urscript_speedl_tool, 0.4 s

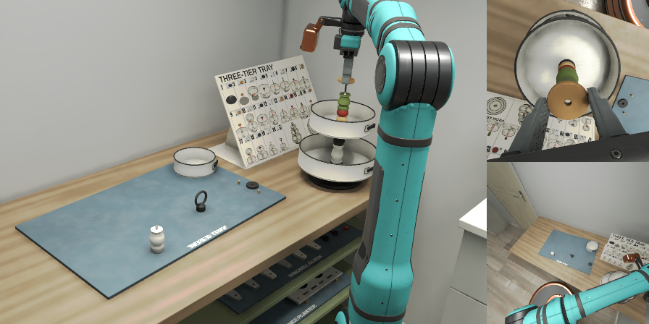R 307 430 1465, 0 100 0, -26 0 -97, 45. Camera 1497, 2 43 90, 100 -4 0

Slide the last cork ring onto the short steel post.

speedl(in_tool([-0.001, -0.001, 0.059, 0.00, 0.00, 0.00]), a=5)
rq_move(172)
